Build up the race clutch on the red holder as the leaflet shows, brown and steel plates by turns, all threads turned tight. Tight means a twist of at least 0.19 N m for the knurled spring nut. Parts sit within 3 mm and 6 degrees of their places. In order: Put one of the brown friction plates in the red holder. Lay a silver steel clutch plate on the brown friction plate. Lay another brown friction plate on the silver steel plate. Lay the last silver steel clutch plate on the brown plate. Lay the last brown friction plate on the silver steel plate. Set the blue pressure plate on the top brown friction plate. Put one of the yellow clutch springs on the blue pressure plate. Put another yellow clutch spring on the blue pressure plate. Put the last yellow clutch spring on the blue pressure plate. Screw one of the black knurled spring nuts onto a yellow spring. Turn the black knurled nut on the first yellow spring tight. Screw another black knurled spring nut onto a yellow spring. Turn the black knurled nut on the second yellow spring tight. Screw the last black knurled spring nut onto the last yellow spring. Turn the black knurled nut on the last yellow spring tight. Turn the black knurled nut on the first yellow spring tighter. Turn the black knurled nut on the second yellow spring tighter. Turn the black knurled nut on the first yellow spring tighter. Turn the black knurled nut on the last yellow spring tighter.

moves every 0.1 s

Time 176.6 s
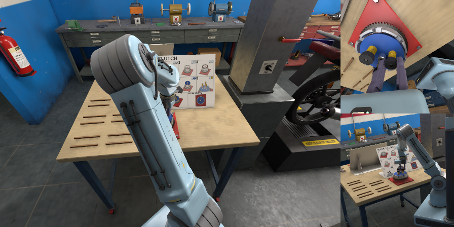C541 R490627392500600500590500457025e473533325 E460542

R503499502500475500500
R502500505500452500500
R501500508500442500500
R499500508500442500500
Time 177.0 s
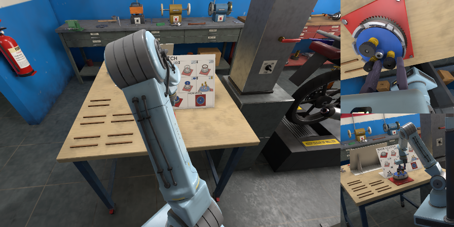C541 R491626394500600500599500515035e480531327 E460542

R496500507500440500500
R495500507500440500500
R494500505500441499500
R493500504500441499500
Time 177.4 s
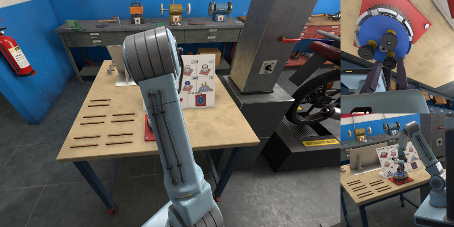C541 R489627397500600500550500587035e487530329 E460542

R493499502500441500500
R493500501500442500500
R492500499500441499500
R492500497500440499500
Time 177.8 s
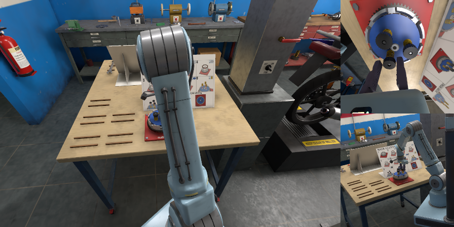C541 R486626397500600500463500593035e493529330 E460542

R494500495500443500500
R495500494500443500500
R496500493500443499500
R497500493500444499500
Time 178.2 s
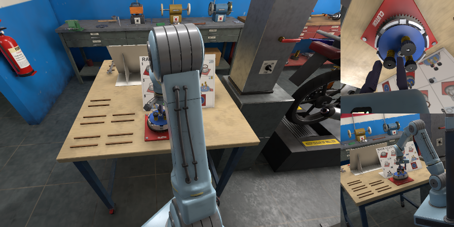C541 R483626395500600500405500532035e498528330 E460542

R499500493500445499500
R501500493500445500500
R502500493500445500500
R504500493500446499500
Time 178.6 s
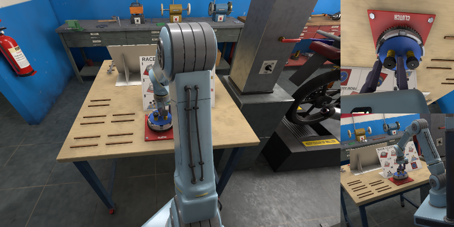C541 R484626392500600500413500451035e503527329 E460542

R505500494500447499500
R506500496500447500500
R507500497500446500500
R507500498500447500500
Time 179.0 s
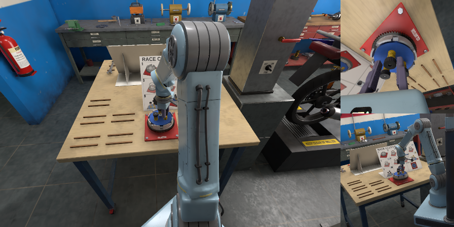C541 R486626390500600500476500403035e508526328 E460542

R507500499500448500500
R507500501500448500500
R506500502500449500500e517502504
R506500504500449500500
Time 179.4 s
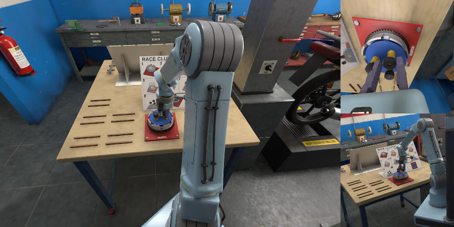C541 R489626390500600500551500414035e515527330 E460542

R506500506501448500500
R503500505501457500500
R500500503500477500500
R497500501500504500480
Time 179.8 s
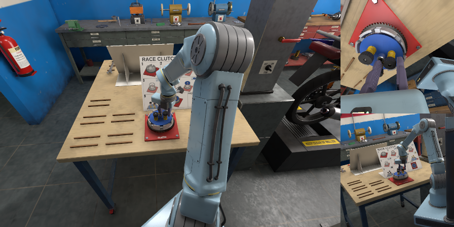C541 R490626392500600500591500458035e519528332 E460542

R496500498500532500500
R496500496500549500500
R495500496500554500500
R494500497500555501500
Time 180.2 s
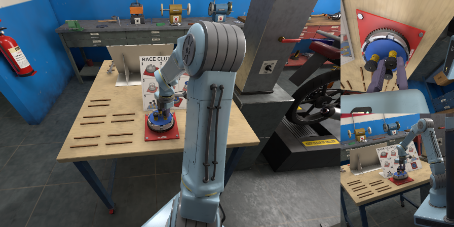C541 R489627391500600500549500413024e514527330 E460542

R494500498500553501500
R494500499499554501500
R494500501500555501500
R494500502500555500500
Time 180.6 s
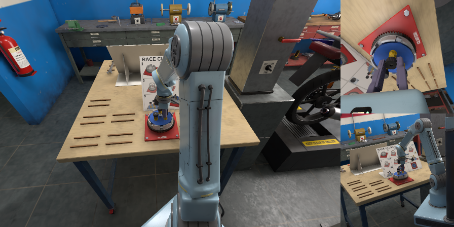C541 R486627391500600500470500405024e508526329 E460542

R494500503500553500500
R495500504500554501500
R496500505500554501500
R497500506500554501500
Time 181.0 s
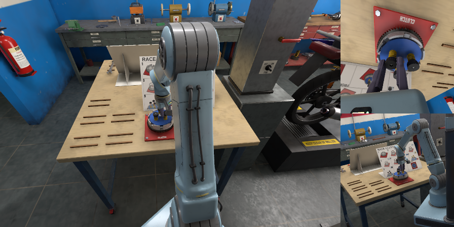C541 R485627392500600500410500456024e502527329 E460542

R498500506500554501500
R500500507500554501500
R501500507500556501500
R502500507500557501500e492503503
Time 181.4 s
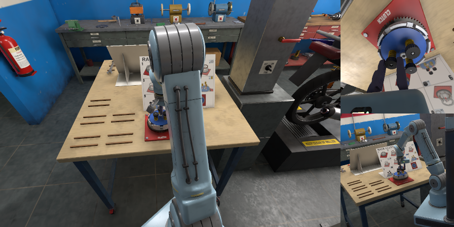C541 R484627395501600500407500538024e497528329 E460542

R504500506500556501500
R505500505500557501500
R506500504500558501500
R506500502500558501500
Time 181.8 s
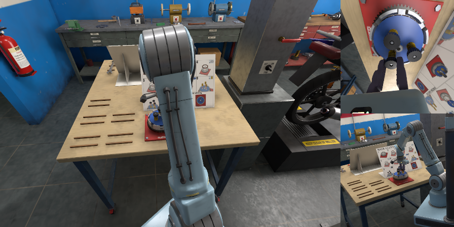C541 R486626396500600499469501595024e492529330 E460542

R507500501501559501500
R507500499501560500500
R507500498500560500500
R506500497500559500500
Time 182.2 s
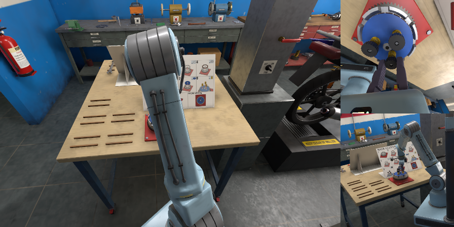C541 R489626396500600500554500584024e486530329 E460542

R505500495500560500500
R503501494500560500500
R502501494500558500500
R501501494500558500500e481505495
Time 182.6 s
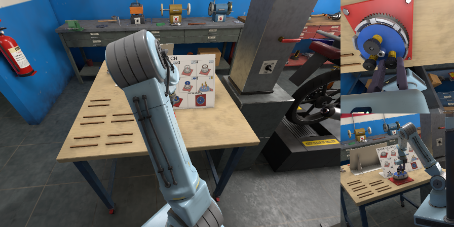C541 R490627394500600500600500510024e478532327 E460542

R500501494500556500500
R499500496500534500500
R500500498500512500500
hold
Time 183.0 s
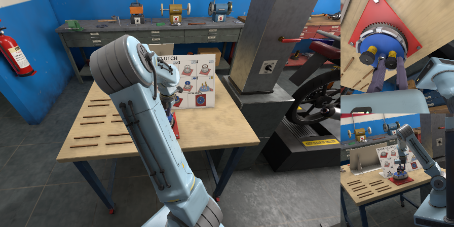C541 R490626392500600500590500457024e472533325 E460542

hold
R502500499500499500510
R503500500500495500500e499500500
R503499503500474500500
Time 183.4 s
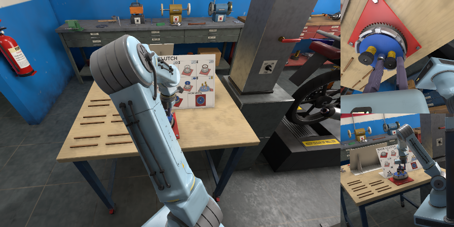C541 R490626392500600500591500459034e472534325 E460542

R501500506500452500500
R501500508500442500500
R499500508500440500500
R497500507500441500500
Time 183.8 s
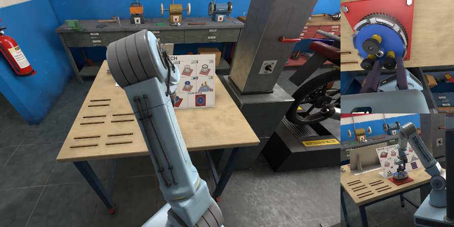C541 R491627395500600500593500537034e481531328 E460542

R496500506500441500500
R494500505500440500500
R493500504500440500500
R492500503500441499500
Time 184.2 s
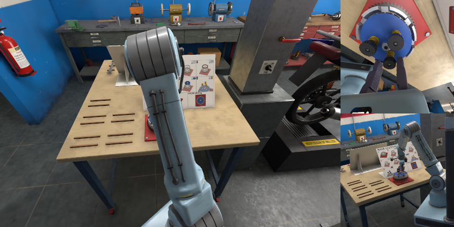C541 R488627397500600500530500595034e488530330 E460542

R492500501500440499500
R492500498500441500500
R493500497500440500500
R494500495500441500500
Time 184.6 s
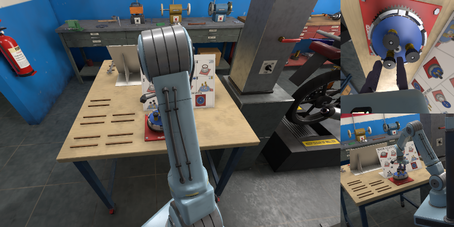C541 R485627397500600500443500582034e493529330 E460542

R495500494500441500500
R496499493500443499500
R497500493500443499500
R499500492500444500500
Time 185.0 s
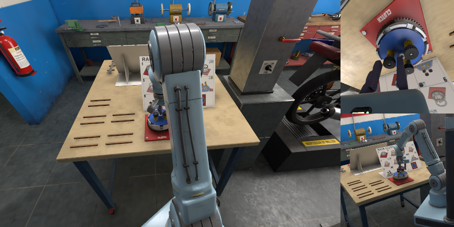C541 R483626394500600500400500509034e498528330 E460542

R501500492500443500500
R503500493500445499500
R504500494500445499500
R505500495500447500500
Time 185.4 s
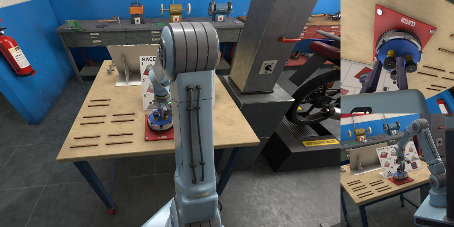C541 R484627391500600500427500431034e504527329 E460542

R506500496500447500500
R507500497500447500500
R507500498500448500500
R507500500500448500500e517501502
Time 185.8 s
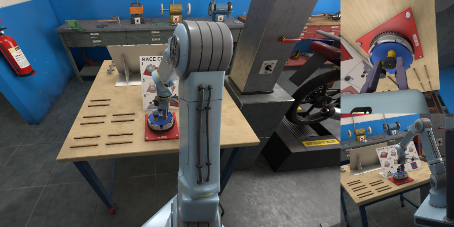C541 R487627390500600500499500400034e509526328 E460542

R507500501500449500500
R507500503500448500500
R505500504500447500500
R505501505500448500500
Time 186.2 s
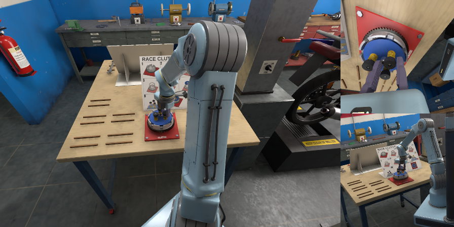C541 R490626391500600500570500429034e516527330 E460542

R503500504500461500500
R499500503500483500481
R497500501500510500500
R497500498500536500500
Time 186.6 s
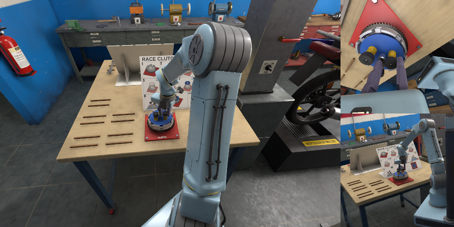C541 R490627392500600500587500450028e518528332 E460542

R496500496500550500500
R495500496500554500500
R494500497500553501500
R494500499500554501500
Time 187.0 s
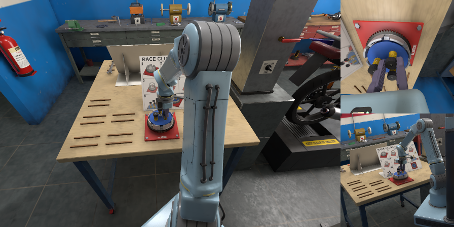C541 R488627391500600500527500404024e512527330 E460542

R493500500500555500500
R494500501500553500500
R494500502500553500500
R494500504500554500500
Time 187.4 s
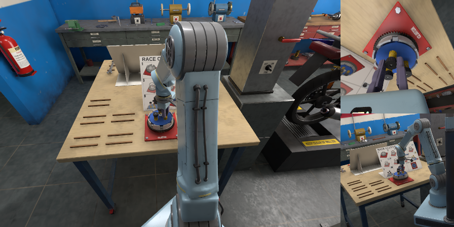C541 R486627391500600500447500415024e506527329 E460542

R495500505500553501500
R496500506500553501500
R497500507500554500500
R499500507500555500500
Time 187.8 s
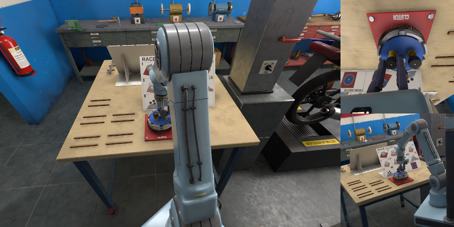C541 R484627393500600500402500479024e500527329 E460542

R500500507500555501500
R501500507500556501500e492502503
R503500507500556500500
R504500506500556500500
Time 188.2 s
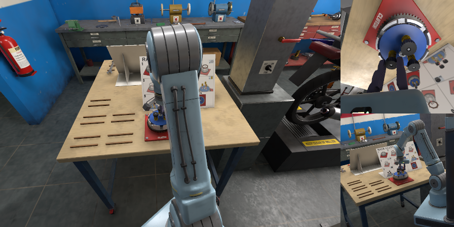C541 R484627395500600499420500559024e496528330 E460542

R505500505501558500500
R506500504501558500500
R507500503501559501500
R507500501501560501500
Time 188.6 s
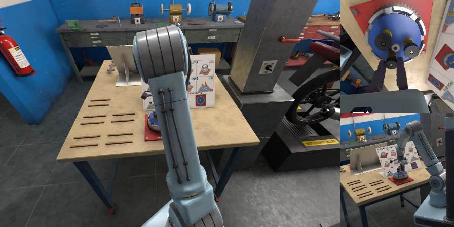C541 R487627397500600500495500600024e490530330 E460542

R507500500500559500500
R507500498500559500500
R506500497500559500500
R505500496500559500500
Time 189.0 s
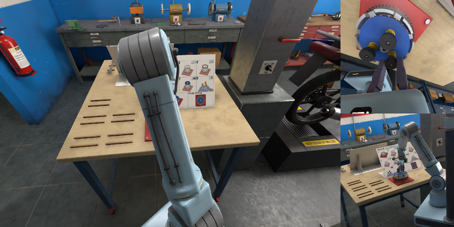C541 R489627396500600500575500566024e483531329 E460542

R503500495500559500500e484503494
R502500494500559500500
R501500494500559500500
R500500495501551500500
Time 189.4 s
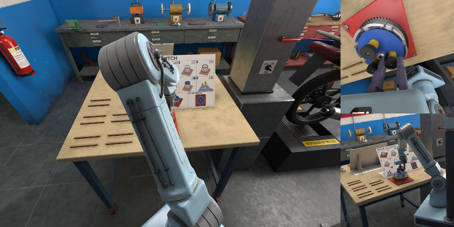C541 R490627393500600499598500482024e475533326 E460542

R500499497501529500500
R500499499500510500500
hold
hold
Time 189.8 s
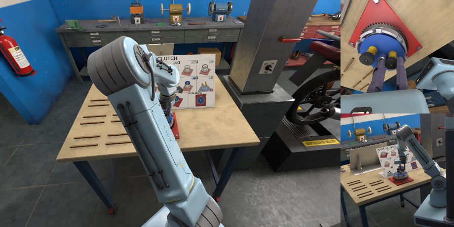C541 R490627393500600500590500457024e471534325 E460542

R502499500500500500510
R503499499500497500500e496502500
R504499501500482500500e500500502
R501501504500467500500e510497504
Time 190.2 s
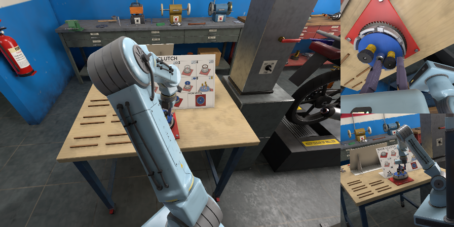C541 R491627393500600500597500475034e471534326 E460542

R501501506500458500500e518495504
R500500506500451499500e521494505
R498499507500446499500
R497500507500445500500
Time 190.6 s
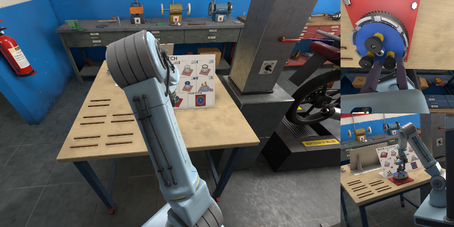C541 R490627396500600500587500548034e479532328 E460542

R496500506500444500500
R495500505500445500500
R493500504500444500500
R493500502500445499500
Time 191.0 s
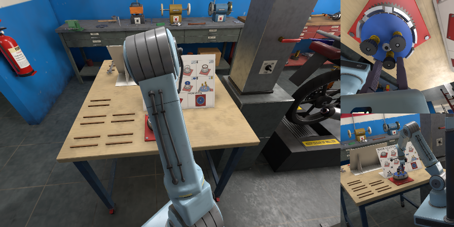C541 R488627398500600500522500598034e486530330 E460542

R492500501500445499500
R492500499499444500500
R493500498499444500500
R494500496500445500500
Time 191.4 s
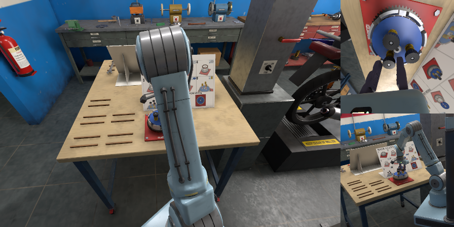C541 R485627397500600500442500581034e492529331 E460542

R494500494500444499500
R496500494500445499500
R497500494500445500500
R499500493500445500500
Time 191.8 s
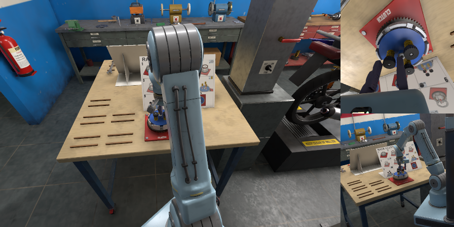C541 R483627394500600500401500510034e497528330 E460542

R500500492500444500500
R502500492500444500500
R503500493501444500500
R504500494501446500500
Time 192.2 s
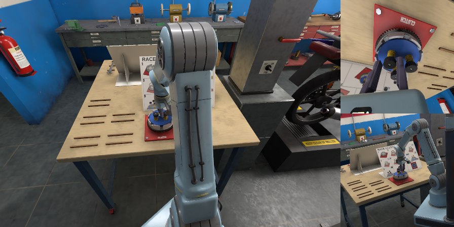C541 R484627391500600500426500432034e502527329 E460542

R505500495500447499500
R507500496500447499500
R507500497500448500500
R508500499500447500500
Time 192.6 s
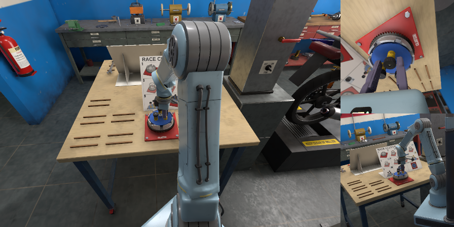C541 R487627390500600500496500400034e508526328 E460542

R507500501500450500500
R504500502500468500500
R500500503500493500481
R496500502500521500500
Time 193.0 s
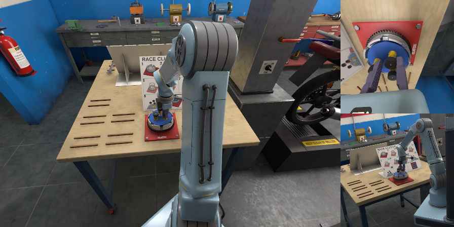C541 R488627391500600500528500404030e511527329 E460542

R495500500500543500500
R494500501500552500500
R494500503500553501500
R495500505500555501500
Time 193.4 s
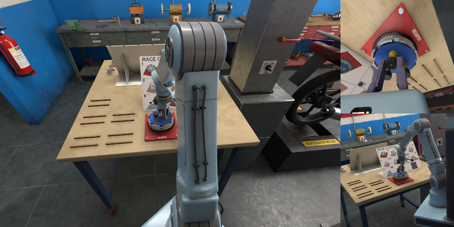C541 R486627391500600500455500411024e506527329 E460542

R496501506500556500500
R498502507500556500500
R500502507500556500500
R501502507500556500500e491503503
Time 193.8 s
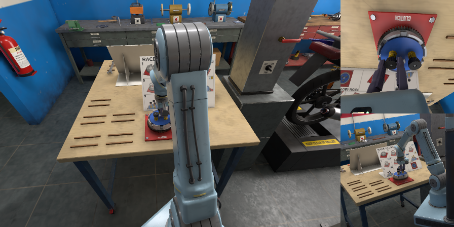C541 R485627393500600500404500473024e501527329 E460542

R503503507500558500500
R504502506500558500500
R505502506500558500500
R506502505500557500500
